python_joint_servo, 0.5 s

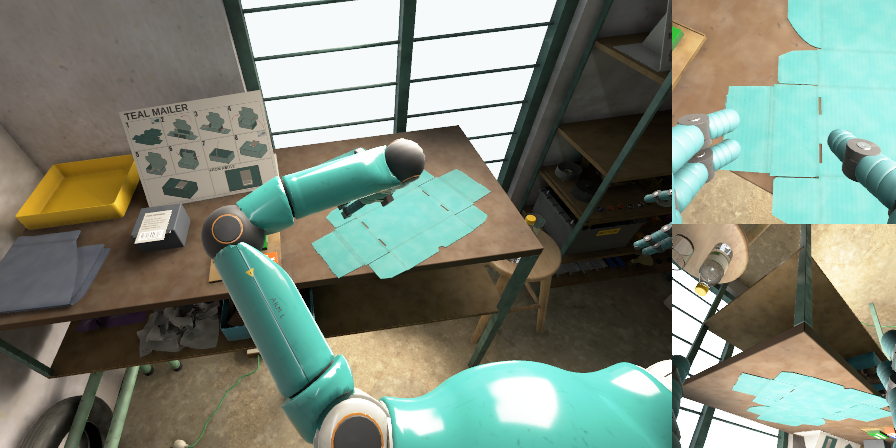R joints 6 87 65 104 -70 99 56, 421 -455 976, 39 34 -86, -79 61 -11, 126, tips 0 -75 146, 12 74 147, -12 74 147. L joints 148 63 -84 108 -94 99 8, 562 143 1008, 51 24 -82, 42 -91 0, 60, tips 0 39 145, 12 -38 146, -12 -38 146. Torso joints 309. Base. Camera -26 225 1562, 69 -2 -72, -11 -99 -7
right.servo_j([0.103, 1.517, 1.129, 1.808, -1.225, 1.731, 0.979])
right.gripper.move(0.126)
right.move_thumb(0.000, -0.075, 0.146)
right.move_index(0.012, 0.074, 0.147)
right.move_middle(-0.012, 0.074, 0.147)
left.servo_j([2.579, 1.094, -1.474, 1.882, -1.649, 1.728, 0.147])
left.gripper.move(0.060)
left.move_thumb(0.000, 0.039, 0.145)
left.move_index(0.012, -0.038, 0.146)
left.move_middle(-0.012, -0.038, 0.146)
torso.move(0.309)
base.move(0.000, 0.000, 0.000)

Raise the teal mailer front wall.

right.servo_j([0.512, 1.473, 0.754, 1.715, -1.306, 1.654, 0.554])
left.servo_j([2.577, 1.093, -1.474, 1.882, -1.649, 1.729, 0.147])
